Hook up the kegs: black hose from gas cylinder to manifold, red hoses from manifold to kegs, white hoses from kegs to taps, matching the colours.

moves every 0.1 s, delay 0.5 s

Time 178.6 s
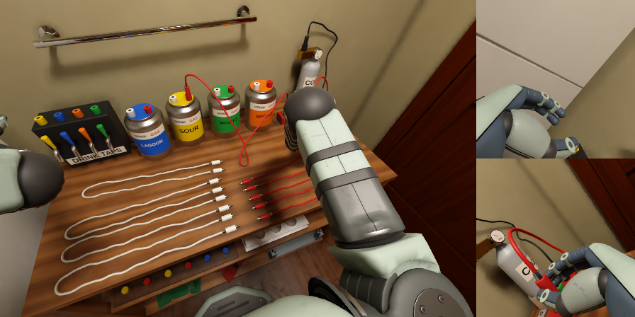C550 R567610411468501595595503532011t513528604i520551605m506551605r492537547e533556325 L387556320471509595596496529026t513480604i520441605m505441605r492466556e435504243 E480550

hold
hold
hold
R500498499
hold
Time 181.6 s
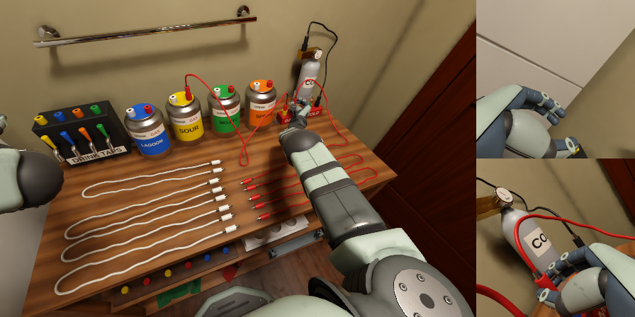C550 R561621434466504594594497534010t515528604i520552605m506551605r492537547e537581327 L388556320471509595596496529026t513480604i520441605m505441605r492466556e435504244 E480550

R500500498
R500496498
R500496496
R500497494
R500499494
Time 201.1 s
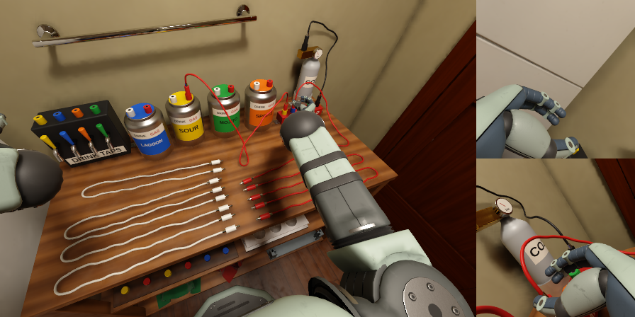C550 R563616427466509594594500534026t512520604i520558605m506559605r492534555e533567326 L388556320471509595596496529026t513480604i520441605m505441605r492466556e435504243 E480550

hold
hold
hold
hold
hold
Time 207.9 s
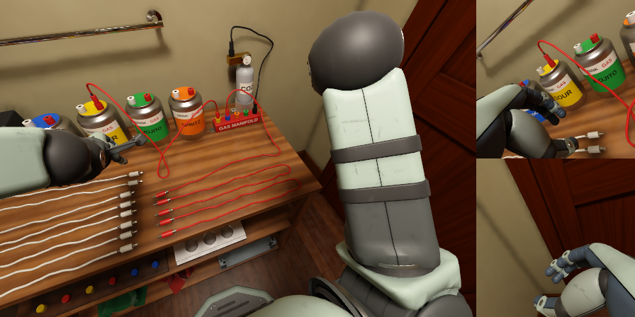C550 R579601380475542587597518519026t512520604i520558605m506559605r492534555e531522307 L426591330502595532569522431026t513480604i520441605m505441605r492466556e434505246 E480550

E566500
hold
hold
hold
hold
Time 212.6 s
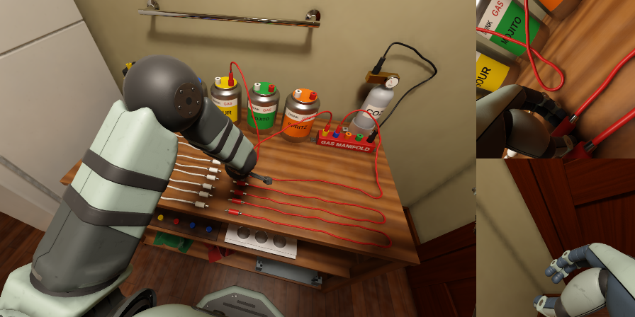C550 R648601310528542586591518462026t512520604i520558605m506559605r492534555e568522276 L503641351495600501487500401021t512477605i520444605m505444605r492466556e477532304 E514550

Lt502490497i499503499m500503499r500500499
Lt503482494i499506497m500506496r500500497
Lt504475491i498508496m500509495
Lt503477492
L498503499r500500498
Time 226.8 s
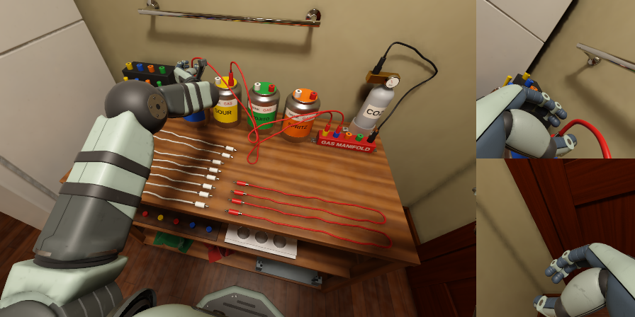C550 R648601309528542586591518462026t512520604i520558605m506559605r492534555e568522275 L459580425523506597597504477021t513477604i520444605m505444605r492466556e458547317 E514550

Lt500497500i500505500m500505500
Lt500497500i500505500m500505500
Li500505500m500505500
Lt499497500i500506500m500505500
Lt499497501i500506500m500505500
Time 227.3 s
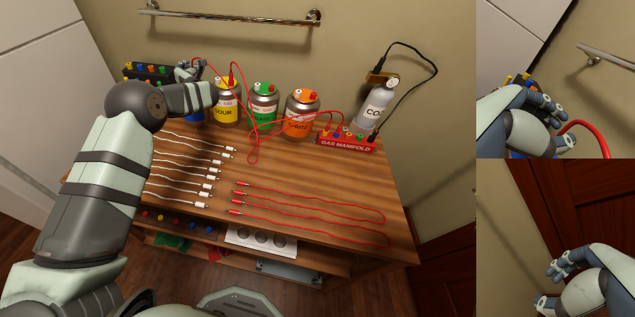C550 R648601309528542586591517462026t512520604i520558605m506559605r492534555e568522275 L458581425523506597597504477014t513475604i520448605m505448605r492466556e458547317 E514550

Lt500496501i500506499m500500499
Lt500494500i499506498m500499499
Lt500492499
Lt500488496i497507498m500507498r500500499
Lt501480492i496511496m499512496r500500497
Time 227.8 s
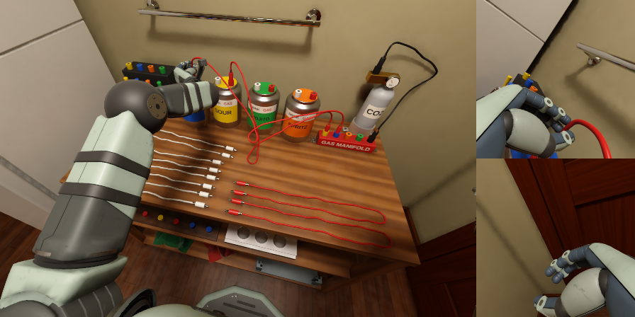C550 R648601309528542586591517462026t512520604i520558605m506559605r492534555e568522275 L458581425523506597597504477005t513472604i520455606m505454606r492466556e458547317 E514550

Lt503473487i494515493m499515493
L499500499t503472487
L498502499m500513493r500500498
L499506499r500500498
L500510499r500500498
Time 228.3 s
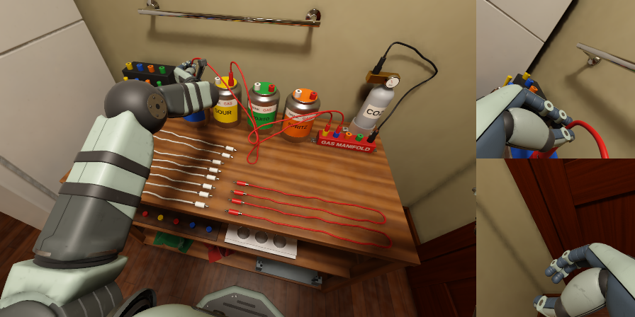C550 R648601309528542586591518462026t512520604i520558605m506559605r492534555e568522275 L458581425523507597597504477002t513470606i521458606m506454606r492466555e458547317 E514550

L501513499r500500498
L500516500r500500498
L500519501r500500498
L500522501r500499498
L501525501
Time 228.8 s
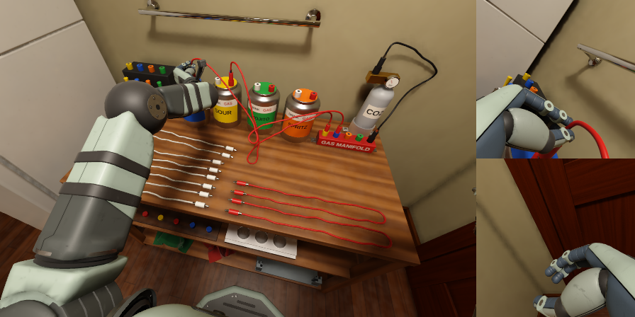C550 R648601310528542586591518462026t512520604i520558605m506559605r492534555e568522276 L458581426523506597597505477000t513470605i522458605m503456606r492466552e458547318 E514550

L501528501r500499499
L502528501496501500500r500499499
L503531500
hold
hold
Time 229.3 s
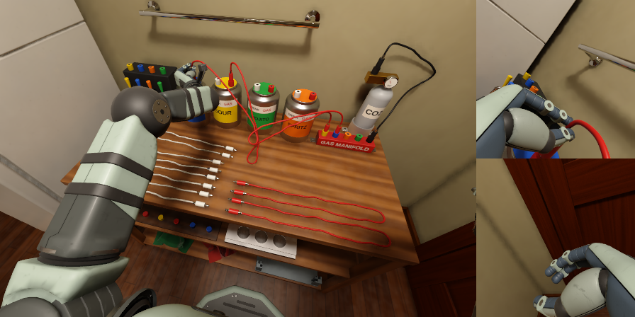C549 R648602310528541587591518462026t512520604i520558605m506559605r492534555e568523277 L458582427523503597597505477000t514470605i522458605m503456606r492466549e458550320 E514550

L504530500m500517491
L504529500
L504523499t500475488
L504515499
L504508499
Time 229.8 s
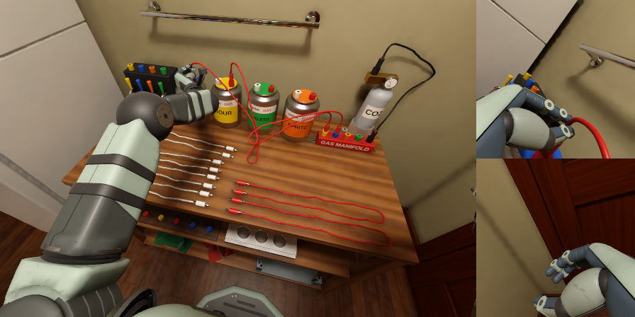C549 R648602311528541587591518462026t512520604i520558605m506559605r492534555e568523278 L457584428522501597597506478001t516467605i523456606m504453607r492464547e459553321 E514550

L504503498i491518492m496519490
L504497497
L504493497i492517492
L504493497t499484492i495511495m499511493r500500501
L503493497t498500498i498497499m500499497r500501504
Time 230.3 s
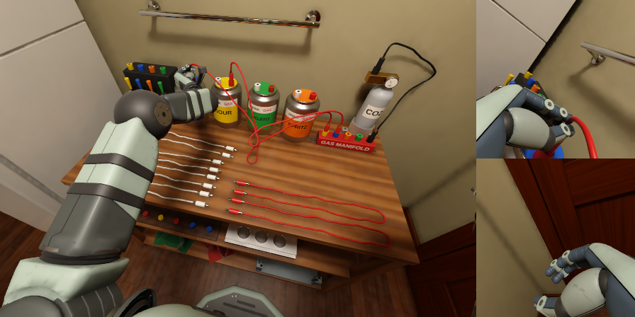C550 R648601310528542586591518462026t512520604i520558605m506559605r492534555e568523277 L457584427522504597597506477001t517466604i524455606m508451608r492464547e459552320 E514550

Lt497512500i499486500m500490498
Lt497515500i500485499m500490498r500501505
Lt498513501i498488498m499493498r500501505
Lt500506500i498496498
Li499500500m500499500
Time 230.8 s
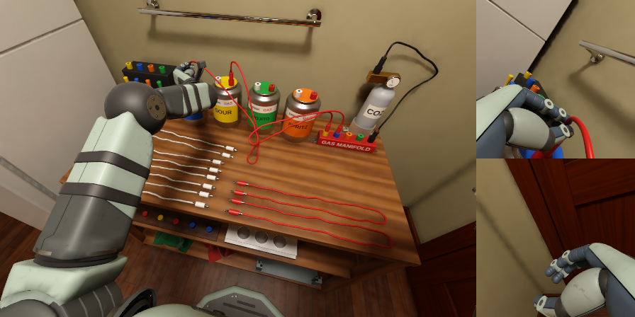C550 R648601309528542586591517462026t512520604i520558605m506559605r492534555e568522275 L457582426523508597597505477001t515466604i522455606m506451607r492464548e458548317 E514550

L498500496m500501501
L497500489
L495500481e498488495
L493501474
L492504469
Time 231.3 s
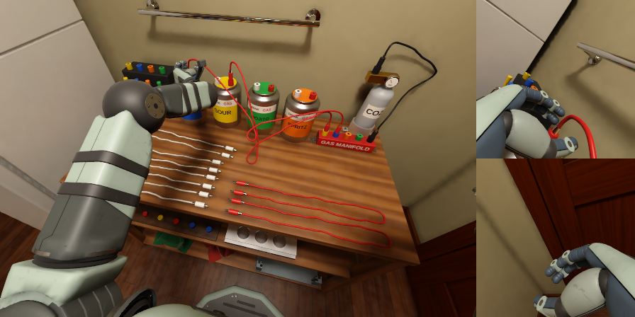C550 R648601309528542586591518462026t512520604i520558605m506559605r492534555e567522275 L458581426523507597597504476028t512480604i519439604m505440605r492466555e457547318 E514550

L491507467
L492508470
L493507475
L496504484
hold
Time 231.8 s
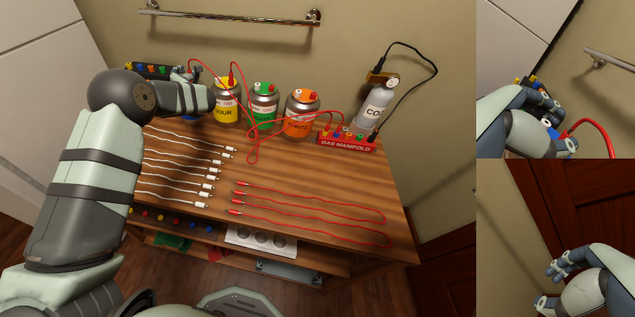C550 R648601309528542586591518462026t512520604i520558605m506559605r492534555e568522275 L456582417524507597597505476027t513480604i520441605m505441606r492466555e456541315 E514550

hold
hold
L499500499
hold
L499500499
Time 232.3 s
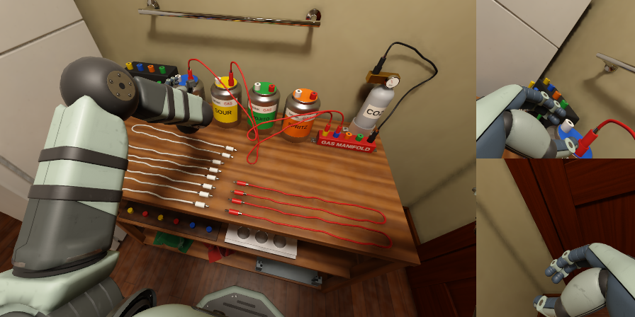C550 R648601309528542586591517462026t512520604i520558605m506559605r492534555e568522276 L453585405524507597597505476027t513480604i520441605m505441606r492466555e451536313 E514550

L499501499
hold
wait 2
R492500498498502502500 L489499495498499500500
R483501497497505505500 L477500491496499501500
R473501497495508508500 L465502486494500501500
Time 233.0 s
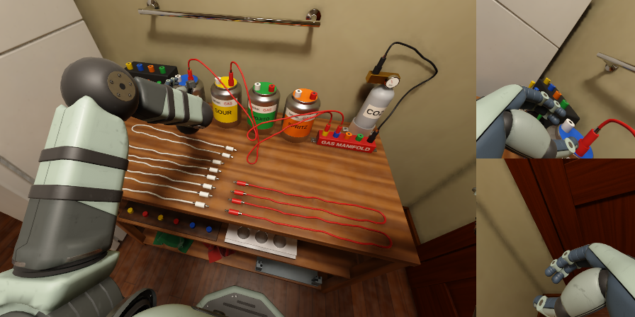C550 R648601309528542586591517462026t512520604i520558605m506559605r492534555e568522275 L453585405524507597597505476027t513480604i520441605m505441606r492466555e451537313 E514550

R468502496493510510500 L457504483492499501500
R464502496492511511500e471488491 L453507478490498500500
R463503496492512512500e481485484 L454510475490497498500
R463504495492512512500e489484481 L456511472490497497500
R464504495492512512500e494487483 L459513469490496496500
R464503496492512512500e493490487 L461514466490495495500
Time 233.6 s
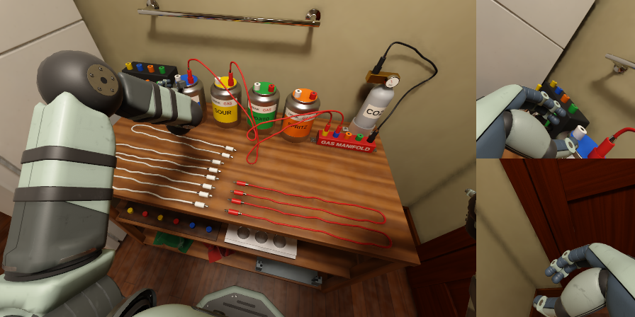C550 R642602309531547583587522455026t512520604i520558605m506559605r492534555e561520275 L445586402523512597597505476027t513480604i520441605m505441606r492466555e445533311 E514550

R464504497492512512500e495493490 L464515464490495494500
R463504497491512512500e500495492 L470515465491496494500
R463504497492512513500e500496495 L476514468492496494500
R464505496492512513500e498498498 L483510474494497495500
R465505496492512513500 L488507481496498496500
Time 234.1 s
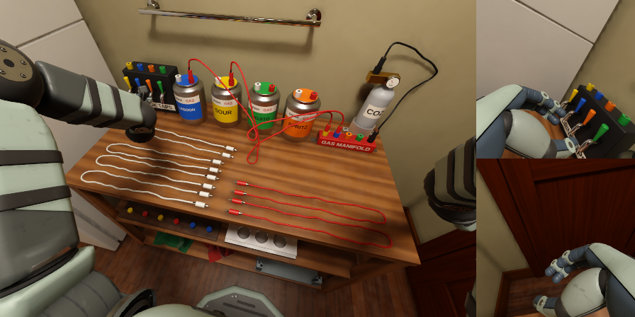C550 R623605307535565568570531435026t512520604i520558605m506559605r492534555e551513267 L421592389519528594598497481027t513480604i520441605m505441606r492466555e428525302 E514550

R465505496492511512500 L494504489498499498500
R465505496492512512500
R465505496491512513500
R466505497492511513500
R468504496493510511500
